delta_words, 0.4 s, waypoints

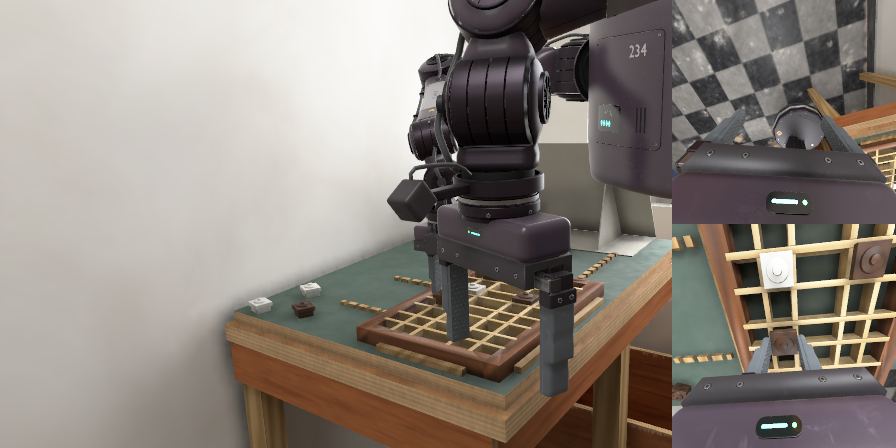R 180 376 1052, 0 100 0, 74 0 -68, 37. L 124 225 468, 0 100 0, -42 0 91, 110. Base. Camera 462, -2 22 98, 100 8 0

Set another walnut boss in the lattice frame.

R down 8 away 2 close 9 L right 0 B500500500
